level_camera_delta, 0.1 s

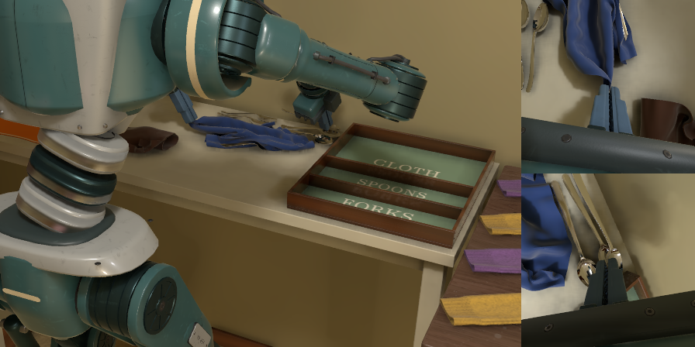R 145 677 1526, 24 85 48, 56 -52 65, 3. L -145 675 1547, 44 88 -16, -56 13 -82, 2. Base. Camera 719, 0 46 89, 100 -1 0

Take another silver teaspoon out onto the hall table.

R501507500500500500501 L500500500500500500501 B500500500
